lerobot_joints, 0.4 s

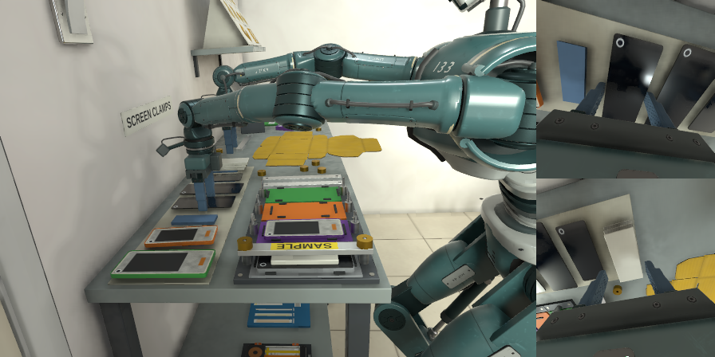R joints 102 13 -124 33 -58 85 5, 644 -221 77, -1 0 -100, 17 -99 0, 66. L joints 94 -3 -114 32 -67 80 -138, 620 47 17, 1 -1 -100, 16 -99 1, 69. Torso joints 298. Base. Camera 264 775 343, 25 -91 -34, -97 -24 -7
{"right_j1.pos": 102.4, "right_j2.pos": 12.9, "right_j3.pos": -123.5, "right_j4.pos": 33.2, "right_j5.pos": -57.7, "right_j6.pos": 84.7, "right_j7.pos": 5.5, "right_grip.pos": 60, "left_j1.pos": 94.2, "left_j2.pos": -3.0, "left_j3.pos": -113.8, "left_j4.pos": 32.3, "left_j5.pos": -67.0, "left_j6.pos": 80.5, "left_j7.pos": -138.3, "left_grip.pos": 63, "t1.pos": 298.2, "forward.pos": 0.0, "left.pos": 0.0, "turn_left.pos": 0.0}

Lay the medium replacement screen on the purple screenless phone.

{"right_j1.pos": 102.5, "right_j2.pos": 13.0, "right_j3.pos": -123.5, "right_j4.pos": 33.5, "right_j5.pos": -57.7, "right_j6.pos": 84.6, "right_j7.pos": 5.6, "right_grip.pos": 60, "left_j1.pos": 95.6, "left_j2.pos": -2.7, "left_j3.pos": -113.3, "left_j4.pos": 32.9, "left_j5.pos": -66.8, "left_j6.pos": 81.6, "left_j7.pos": -138.0, "left_grip.pos": 55, "t1.pos": 298.3, "forward.pos": -0.1, "left.pos": 0.1, "turn_left.pos": 0.0}
